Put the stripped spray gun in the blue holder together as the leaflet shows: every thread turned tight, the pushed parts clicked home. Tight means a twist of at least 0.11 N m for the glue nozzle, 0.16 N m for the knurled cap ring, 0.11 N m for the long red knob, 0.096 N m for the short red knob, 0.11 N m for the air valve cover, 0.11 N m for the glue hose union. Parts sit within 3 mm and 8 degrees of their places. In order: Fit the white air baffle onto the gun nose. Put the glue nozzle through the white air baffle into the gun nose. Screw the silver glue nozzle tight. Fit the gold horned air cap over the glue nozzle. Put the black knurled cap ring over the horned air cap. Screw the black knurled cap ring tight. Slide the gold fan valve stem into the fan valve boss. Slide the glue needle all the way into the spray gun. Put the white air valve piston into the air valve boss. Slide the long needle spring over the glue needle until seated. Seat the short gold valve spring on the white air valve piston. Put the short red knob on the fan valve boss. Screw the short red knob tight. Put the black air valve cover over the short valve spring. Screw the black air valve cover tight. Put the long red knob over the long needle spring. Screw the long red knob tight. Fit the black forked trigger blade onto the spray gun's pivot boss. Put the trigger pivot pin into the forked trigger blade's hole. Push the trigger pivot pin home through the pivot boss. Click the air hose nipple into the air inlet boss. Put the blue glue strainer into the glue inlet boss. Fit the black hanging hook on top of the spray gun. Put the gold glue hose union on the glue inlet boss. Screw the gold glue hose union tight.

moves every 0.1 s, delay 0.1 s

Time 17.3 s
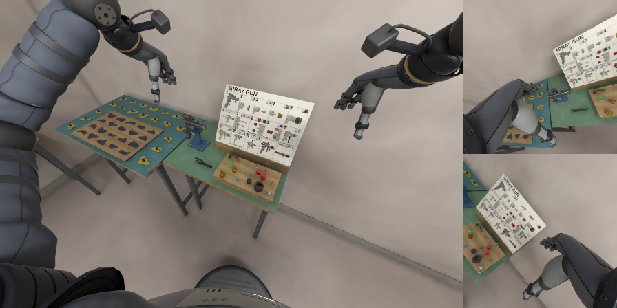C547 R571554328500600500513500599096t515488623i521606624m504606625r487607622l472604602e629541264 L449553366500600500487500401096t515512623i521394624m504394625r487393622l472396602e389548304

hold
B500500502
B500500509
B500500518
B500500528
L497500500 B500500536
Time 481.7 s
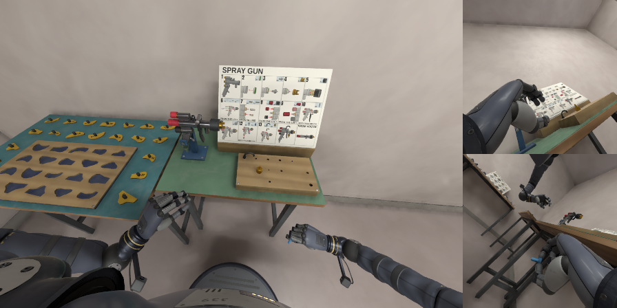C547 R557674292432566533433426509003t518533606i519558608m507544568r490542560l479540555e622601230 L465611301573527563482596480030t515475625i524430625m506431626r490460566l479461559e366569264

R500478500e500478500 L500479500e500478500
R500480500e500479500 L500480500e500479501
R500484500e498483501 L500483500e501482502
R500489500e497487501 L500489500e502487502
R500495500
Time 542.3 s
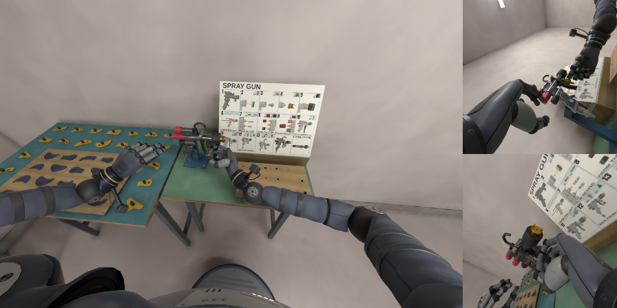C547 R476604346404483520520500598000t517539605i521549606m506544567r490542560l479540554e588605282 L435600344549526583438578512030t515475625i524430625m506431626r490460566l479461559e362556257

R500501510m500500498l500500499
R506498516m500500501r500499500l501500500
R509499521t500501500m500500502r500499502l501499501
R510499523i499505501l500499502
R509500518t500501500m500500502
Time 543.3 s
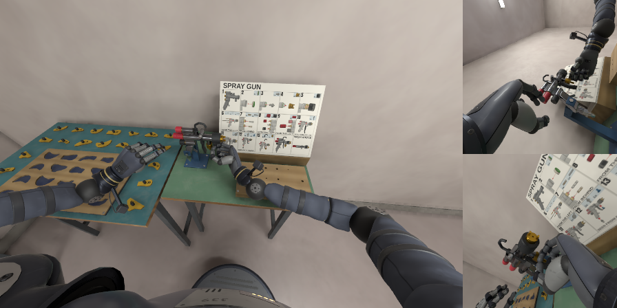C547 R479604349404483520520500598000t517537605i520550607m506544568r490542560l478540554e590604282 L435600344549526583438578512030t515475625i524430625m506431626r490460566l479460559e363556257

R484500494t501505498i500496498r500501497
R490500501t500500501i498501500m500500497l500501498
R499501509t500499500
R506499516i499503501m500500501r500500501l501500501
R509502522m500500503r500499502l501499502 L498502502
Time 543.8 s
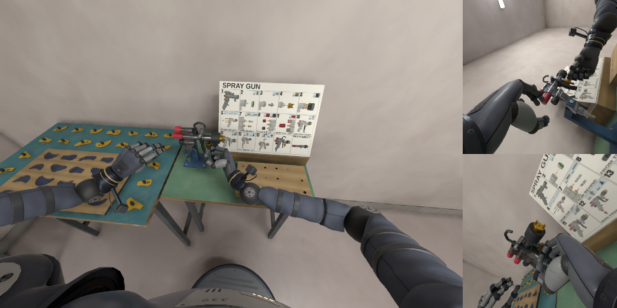C547 R474603347404482520521500598000t517537605i520547606m507544564r490542557l478541552e586605283 L434599344549526583438578513030t515475625i524430625m506431626r490460566l479460559e362556258

R510503525
R504502520m500500502r500499502l500499502
hold
Rm500500501
hold
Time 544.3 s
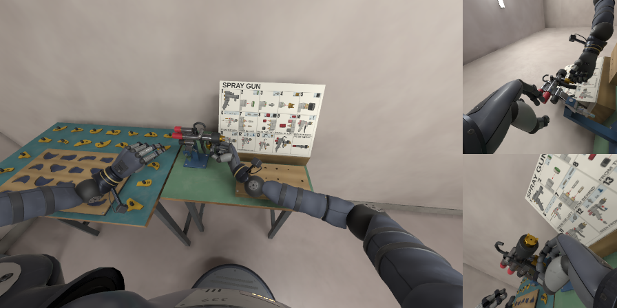C547 R479603353404483521521500598000t517536605i520548604m507544567r490541560l479540555e588604283 L434600344549526583438578512030t515475625i524430625m506431626r490460566l479460559e362556257

R497500501
R501500501t500498501i499506503m500500502r500500501l500500501
R506500500500501500500t500494502i498514504m500499505r500500502l500500502
R507499501500508503500t500492501i498518503m500500506
R506499502501515505500t500493501i498513501r500500502l500500502
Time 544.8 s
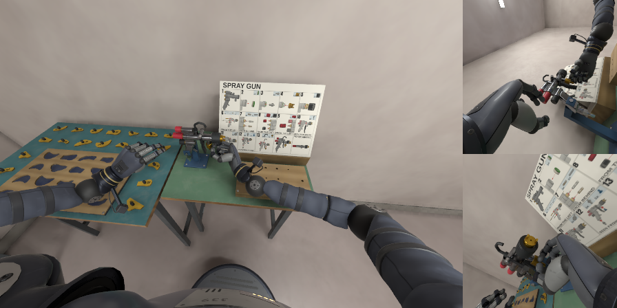C547 R480603353404483521521500598000t517534606i519555607m507544570r490541561l478540556e589604282 L435600344549526583438578512030t515475625i524430625m506431626r490460566l479460559e363556257

R502500499502519506500t500496500i499506500r499500502e480518492
R499500497503520506500l500500502
R496500497503519506500r500500502 L500500500
R495500499503516505500
R497501500502510503500t501501500i500499500
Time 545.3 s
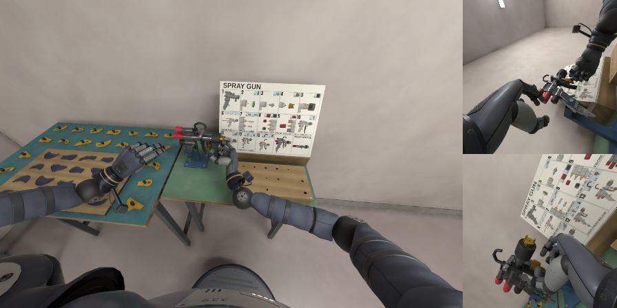C547 R481603354419471552554500584014t517527606i518567608m507544574r490541564l478540559e575615277 L435600344549526583438578512030t515475625i524430625m506431626r490460566l479460559e363556257

R499500500r500499501l501499501
Rt500501500
R500500499 L500500500
hold
hold
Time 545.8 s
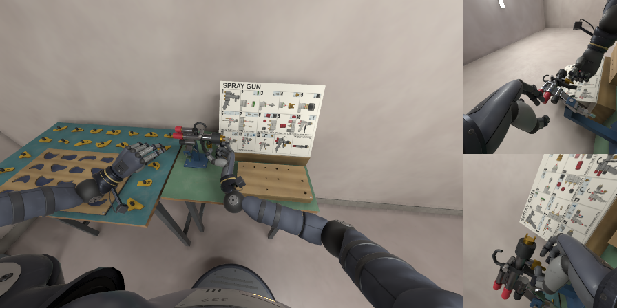C547 R481603354423469556559500581012t517528606i518566608m507544574r490540566l479539560e573616277 L435600344549526583438578512030t515475625i524430625m506431626r490460566l479460559e362556257

R498499500t500498500i500502500
R496499500500499500500
R493499502
R492499504
R493499505
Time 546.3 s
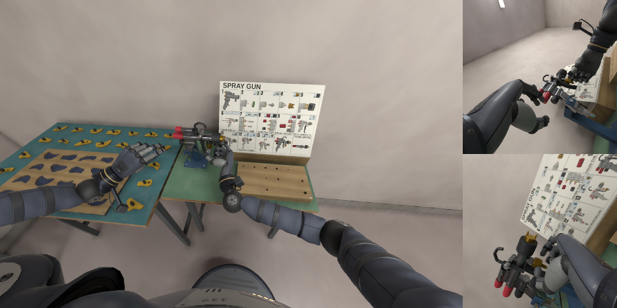C547 R479603354423469555558500581015t517526606i518568608m507544574r490540566l479539560e572616277 L435600344549526583438578512030t515475625i524430625m506431626r490460566l479460559e362556257

R495500504
R497500502
hold
hold
Rt500504500i500495500
Rt500505500
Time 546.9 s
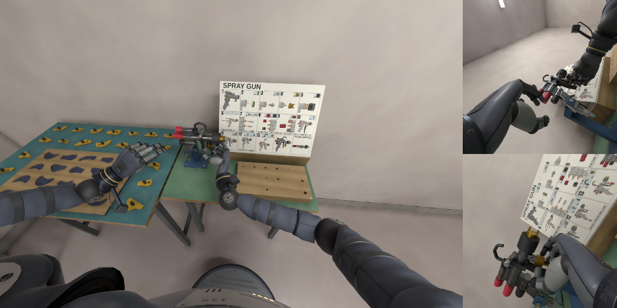C547 R476603356423469555558500581015t517526606i518568608m507544574r490540566l479539560e569616278 L435600344549526583438578512030t515475625i524430625m506431626r490460566l479461559e363556257

Ri500495500
Rt500499500i501494500
Rt500502498i501494497m500499499r500500499l500500499
Rt501509496i502490494m500500497r500500497l500500497
Rt502515493i503487491l501500497
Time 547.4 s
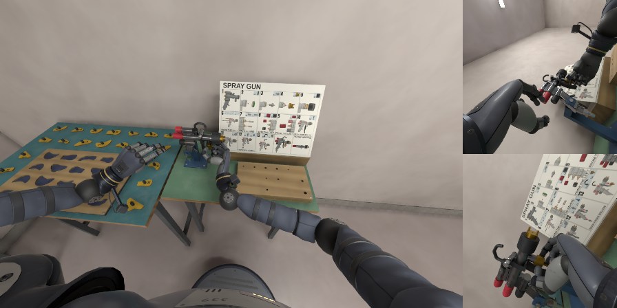C547 R476603356423469555558500581009t517529606i518562608m507544573r490540565l479539559e569616278 L435600344549526583438578512030t515475625i524430625m506431626r490460566l479460559e363556257

Rm500500497r500500497
R501500499500499500500t502515494i503485493m500500497r500500497l501501497
R501499499500493500500m500500497e511493506
R501498500500486500500i500485492m500500497r500500497l500500498
R501496500501483500500t500515493m500500497r500501497l500500498
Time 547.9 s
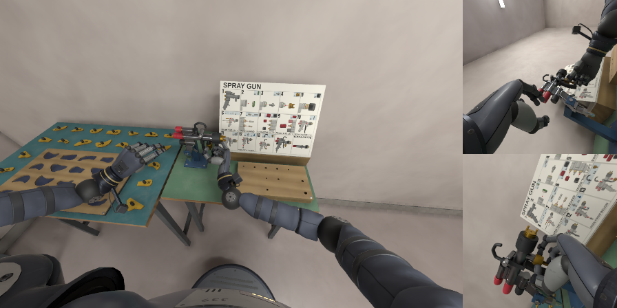C547 R476603356419470550552501586007t519531606i526562609m507544568r490540561l479540555e571614279 L435600344549526583438578512030t515475625i524430625m506431626r490460566l479460559e363556257

R501497499501483500500
R501498500501483500500m500500497r500501498l500501498
R501499501501483500500
R501499501500482499500t503514492m500501498r499501498
R501499500500482499500e512475517
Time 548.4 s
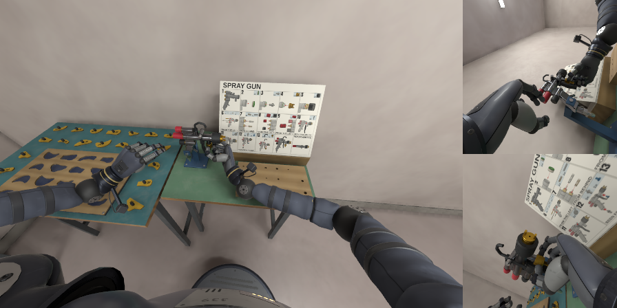C547 R476603355407469521522500598007t517531606i522562608m507544564r490541557l479540552e581607283 L435600344549526583438578512030t515475625i524430625m506431626r490460566l479460559e363556257

R501499501501483500500m500501499r499501499l500501499
R500499501501483500500
R500498501500483500500
R500498501500482500500
R500498501500482500500
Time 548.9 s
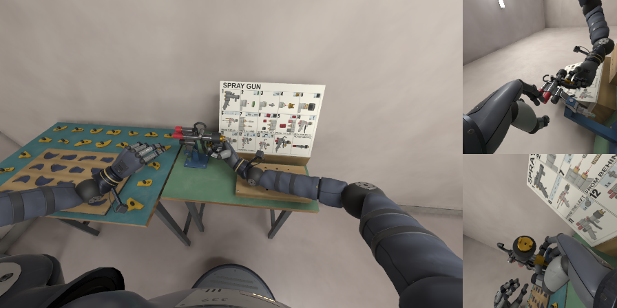C547 R475603354405469491490501599007t519532606i522562608m507545563r490542556l478541551e584593293 L435600344549526583438578512030t515475625i524430625m506431626r490460566l479460559e363556257

R500498501500482500500
R500498501501483500500
R500498501501484500500
R500498501500489499500
hold
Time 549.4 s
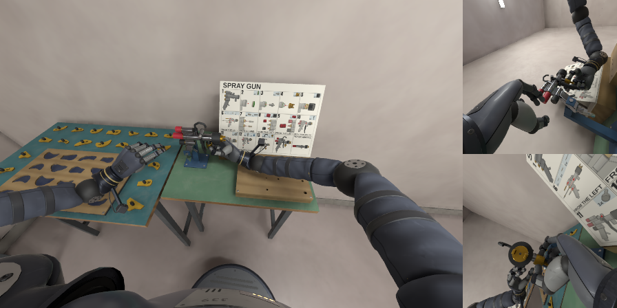C547 R476603353413469461459501591007t519531606i522562608m507545563r490542556l478541551e576579303 L435600344549526583438578512030t515475625i524430625m506431626r490460566l479460559e363556257

hold
Rt503514493r500501499
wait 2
Rt502507497i499491496
Rt499500500i500499500r500499500
Rt500498500i500501500
Rt500497501i501503500
Rt500496500i500503500
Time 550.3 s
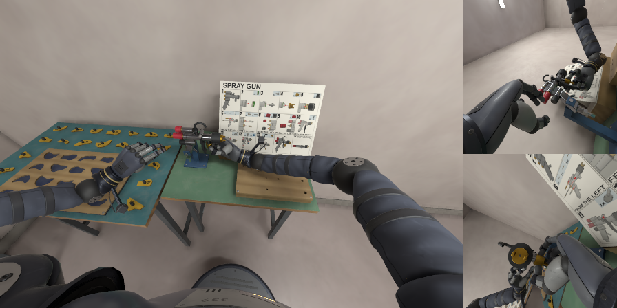C547 R476603353413469461459501591009t518530607i522563609m507545563r490542556l478542551e575579303 L435600344549526583438578512030t515475625i524430625m506431626r490460566l479460559e362556257

Rt500496501i499505500m500499503r500499502l500499501
Rt500496500i498504500m500499507r500499504l501497503
Rt499499499i497502499m500498507r500499507l501498505
R501501500500506500500t499501499m500500506
R501501500501518501500i498500499m500500504r500499504l500500502e520516487
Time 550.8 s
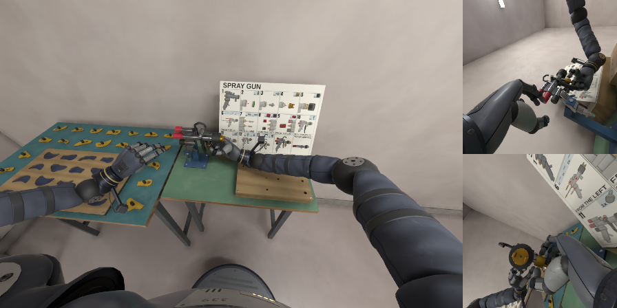C547 R476602353413469461459501591017t518524607i520568608m507544569r490540560l479539554e575579303 L435600344549526583438578512030t515475625i524430625m506431626r490460566l479460559e363556257

R502500500501526500500i498500500m500500503r500500502l500500502
R502500499500528500500r500500502
R501500498500527500500m500500501r500500502
R500500498500526500500r500500502l500500502
R500500498500527500500
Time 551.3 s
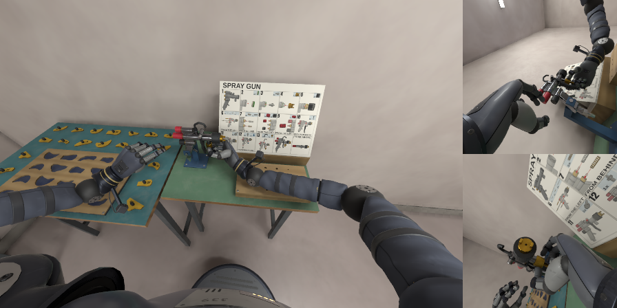C547 R476602355405469501501500600015t517526607i517568608m507543573r490540565l478539557e584598290 L434600344549526583438578512030t515475625i524430625m506431626r490460566l479460559e362556257

R500500498500528500500
R500500499500528499500
R500501499500528499500l501500501
R499501499500523500500t501505500i501495500
R499500499501512500500
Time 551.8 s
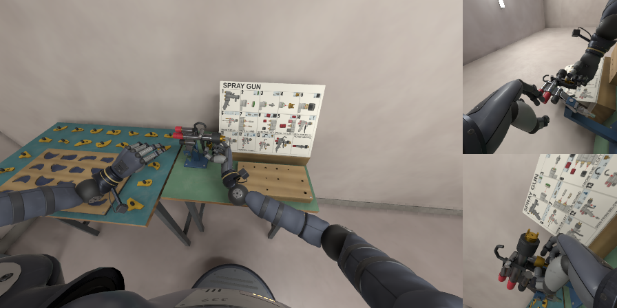C547 R477603356417470547549500587015t517526607i517568608m507544574r490540566l478539559e571619273 L435600344549526583438578512030t515475625i524430625m506431626r490460566l479460559e362556257

R499499500501504500500t500504500i500495500
Rt499497500i500495500
Rt500499499i500498499
R500500500t500507496i501493496m500500498r500500498l500500498
Rt501514494i502489494m500500497r500500497
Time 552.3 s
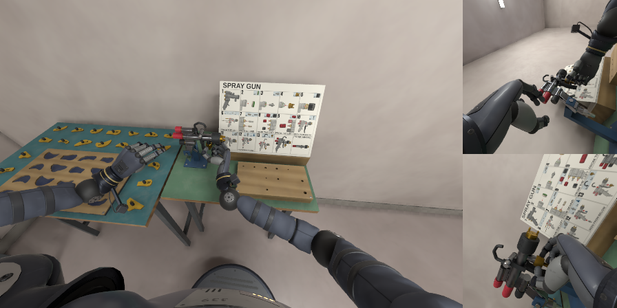C547 R477603356423470556559500581010t517528606i518562608m507544574r490540566l479539560e566621272 L435600344549526583438578512030t515475625i524430625m506431626r490460566l479460559e362556257

Rt501515494i502488493m500500497l501500497
Rt502514494i503486493m500500497r500500497l501501497
Rt502515494m500500497r500500497
R501500500500496500500m500500497r500500497l500500498
R501499501500486500500i501485492m500500497r500500497l500500498
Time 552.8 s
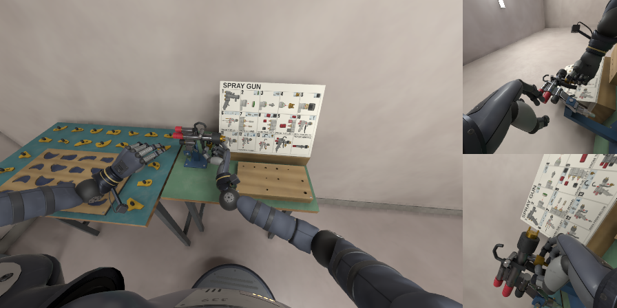C547 R477603356423470556558500581007t518531606i519562608m507544569r490540562l479540556e566621272 L435600344549526583438578512030t515475625i524430625m506431626r490460566l479460559e363556257

R501498501500479500500
R501499501500477500500m500500497r500501497l500501498e528480517
R500499501500477500500
R500499501500477500500
R500499501500476500500m500501498r500501498l500501498e518463530
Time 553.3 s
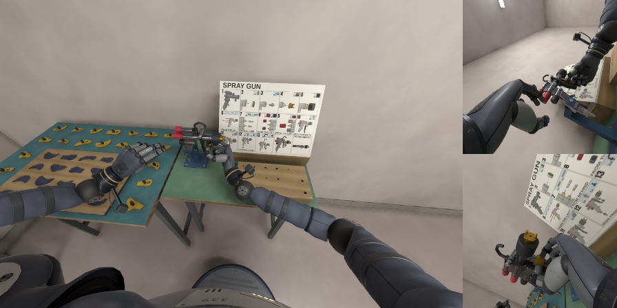C547 R476603355408469526527500596007t518531606i518561607m507544565r490541558l479540553e579613278 L435600344549526583438578512030t515475625i524430625m506431626r490460566l479460559e362556257

R499499502500476500500
R499499502500477500500
R499499502500477500500r499502499
R499499502500476499500
R499499501500476499500
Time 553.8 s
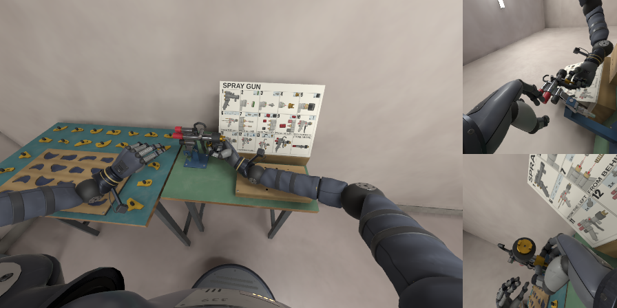C547 R476603354407469481480500598008t517530607i518561607m507545563r490542556l478541551e582587298 L435600344549526583438578512030t515475625i524430625m506431626r490460566l479461559e362556257

R499499501499480499500
hold
R499499500500497500500t502516491i502487494
hold
hold
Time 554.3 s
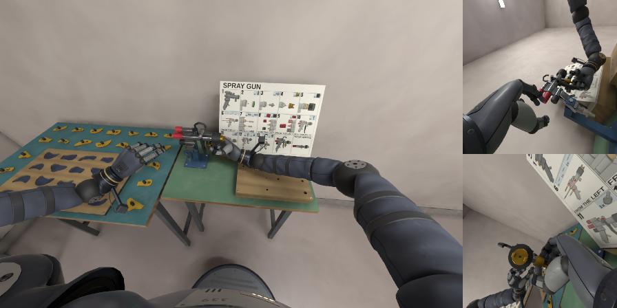C547 R476603354413470462460501591008t517530608i518561607m507545563r490543556l478541551e576581302 L435600344549526583438578512030t515475625i524430625m506431626r490460566l479461559e363556257

hold
Rt502510495i502492497
Rt500501500i500499500
Rt500499500i500501500
Rt500497500i499503500
Rt500496499i499504500
Rt500496500i499504500
Rt500497499
Rt500500499i500502500m500499505r500498504l500500503
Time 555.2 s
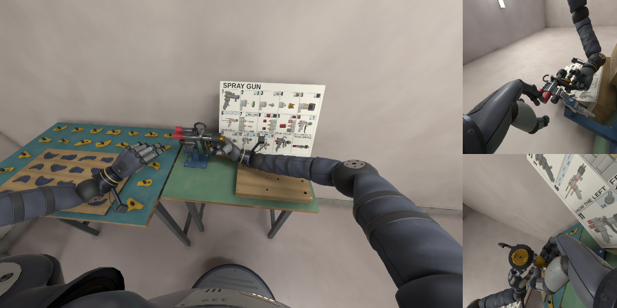C547 R476602354413470461459501591016t517524608i518566607m507545563r490543556l478541551e576581302 L435600344549526583438578512030t515475625i524430625m506431626r490460566l479460559e363556257

R501500499500506500500i500502501m500498507r500499504l500499503
R501500499500519501500t501502499m500499508r500498507l501498506e521520485
R501501498500528501500m500500506l500499504
R501500498500528500500r500500504
R501500498500526499500m499500502r500500502l500500502
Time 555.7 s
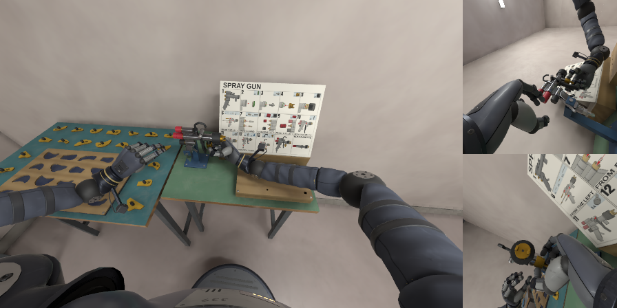C547 R476602354406469488487500599015t517525607i517568608m507543572r490541563l478540557e584595292 L435600344549526583438578512030t515475625i524430625m506431626r490460566l479461559e362556257

R500500498500526499500r500500502
R500500498500525500500m500500501
R501501499501521500500t500505500i500495500r500500502l501499502e477535468
R501501500501512500500
R500500501500504500500i500495500
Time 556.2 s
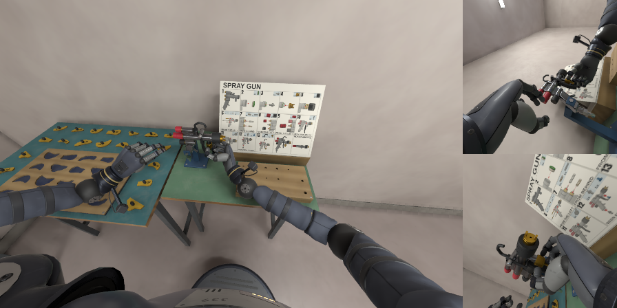C547 R476602355408470526527500596014t518527607i517567608m506543574r490541565l478539559e577617274 L435600344549526583438578512030t515475625i524430625m506431626r490460566l479460559e363556257

Rt500502500i500500499
Rt500503498i501496498r500500499l500500499
Rt501509495i502490495m500500497r500500497l501500497
Rt502515492i503484492
Rm500500497r500500497l501501497
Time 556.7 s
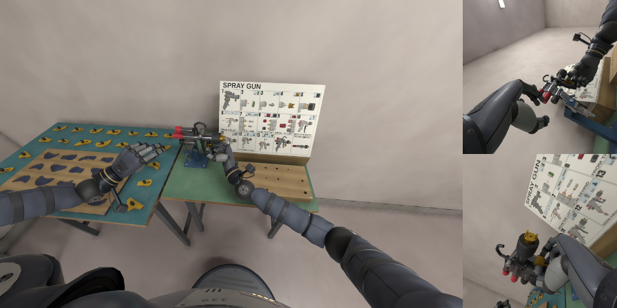C547 R476602355409470529530500595008t518530606i518562607m507543573r490541565l479539559e575618273 L435600344549526583438578512030t515475625i524430625m506431626r490460566l479460559e363556257

R501500500500497500500t501516493i503485493m500500497r500500497l501500497
R501500500500490500500i503485492m500500497
R500500501500483500500m500500497r500500497l500500498
R500499501500481500500i501484491m500500497l500500498
R500499501500480500500t502516491i501484492m500500497r500501497l500500498
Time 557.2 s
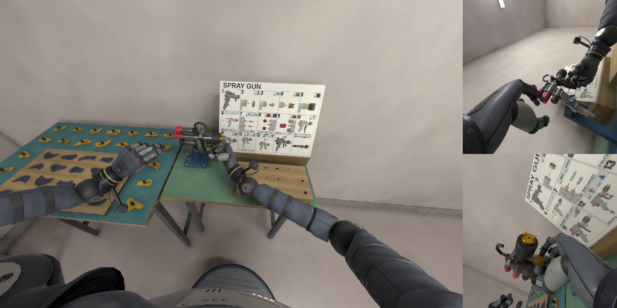C547 R476603355406469516517500599007t518531607i520561607m507543568r490540561l479539555e580613278 L435600344549526583438578512030t515475625i524430625m506431626r490460566l479461559e363556257

R500498501501480500500
R500498500501480500500t501518489i499485492m500501497r500501497l500501499
R499500500500480499500
R498501500499479499500
R498501500499479499500m500501499r500501499l500501499
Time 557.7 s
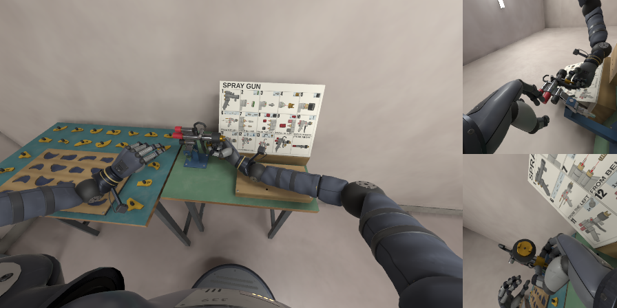C547 R476602354407469482481500598008t517530607i518561607m507544564r490541557l479540552e583590295 L434600344549526583438578512030t515475625i524430625m506431626r490460566l479460559e362556257

R498500500500483499500
R498500499500490500500
hold
Ri502485494r499501499l500501500
hold
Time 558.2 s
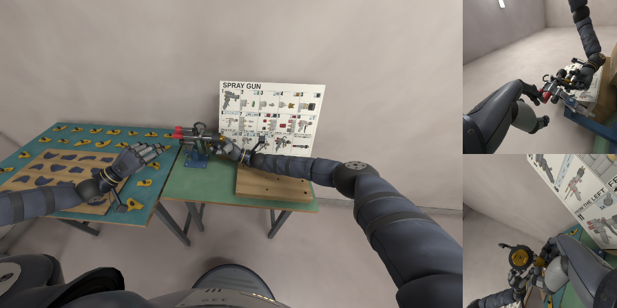C547 R476602354413470461459500591009t517529608i519561606m507545563r490542556l478541551e577582302 L435600344549526583438578512030t515475625i524430625m506431626r490460566l479460559e362556257

hold
R500500500500500500500
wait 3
Rt504519489i502487495
Rt502509495i501493498
Rt499500500i500499500
Rt500498500i500501500
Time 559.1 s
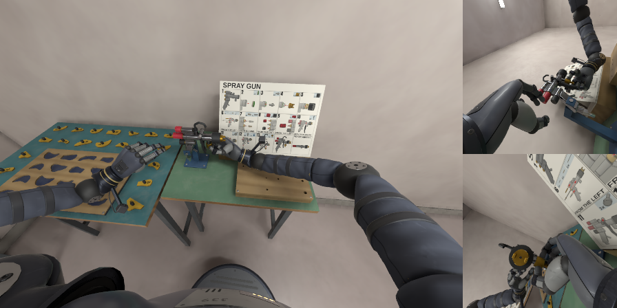C547 R477602354413470462460500592010t517529609i518561606m507545563r489543556l478542551e577582302 L435600344549526583438578512030t515475625i524430625m506431626r490460566l479460559e362556257

Rt500497500i500503500
Rt500496500i499505500
Rt500497500
Rt500499499m500499502r500499502l500500501
Rt500501498i500501501m500499506r500498504l501498503
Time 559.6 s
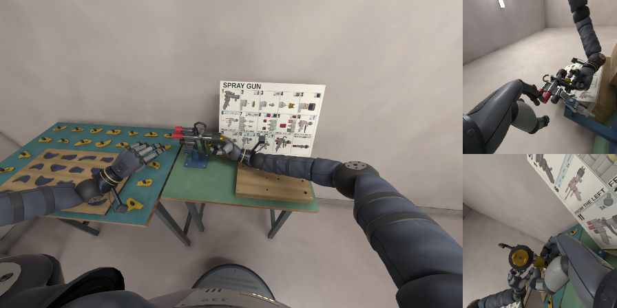C547 R476602354413470461459500591017t517524609i518566606m507545563r489543556l478542551e577582302 L435600344549526583438578512030t515475625i524430625m506431626r490460566l479461559e363556257

R502500500500501500500i500501501r501497505l501497504
R505500501500503500500m500500506r500499506l500499504
R510501502500506500500t501501499m500500506l500500503
R513502503500509499500r500500504l501500502
R516502502501512497500l501500502
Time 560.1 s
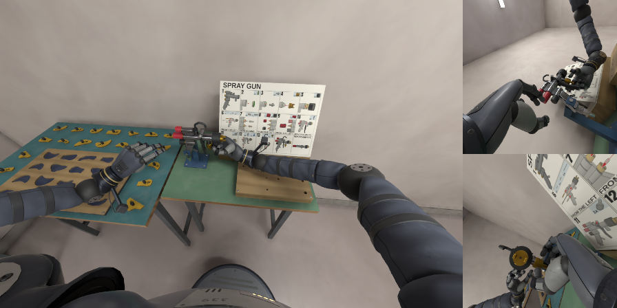C547 R479602355410470467465500594015t517525607i518567607m507544572r490541563l478540557e580582300 L435600344549526583438578512030t515475625i524430625m506431626r490460566l479460559e363556257

R518501501501514496500i500501501m500500501r500500502
R521500498501516496500l500500502
R522499495501518496500r500500501
R523498493500518496500
R522496490500518496500e519539456
